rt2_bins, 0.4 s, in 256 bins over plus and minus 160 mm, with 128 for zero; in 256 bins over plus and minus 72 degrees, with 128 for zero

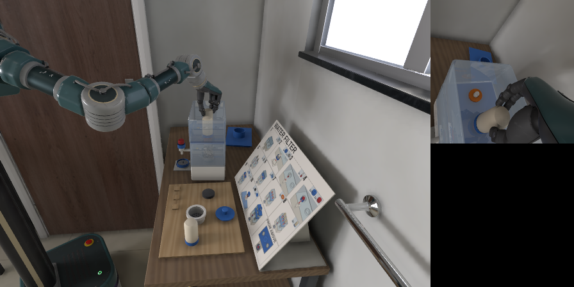R 667 -294 268, 0 0 -100, 98 17 0, 33, tips 15 23 124, 24 71 126, 6 71 125, -10 43 55, -22 42 51. Base. Camera 138 -1043 628, 53 70 -49, 80 -60 0

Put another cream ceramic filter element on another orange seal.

0 129 127 128 128 127 53 207 129 127 128 128 128 128 128 128 128 128 128 128 128 128 128 128 128 128
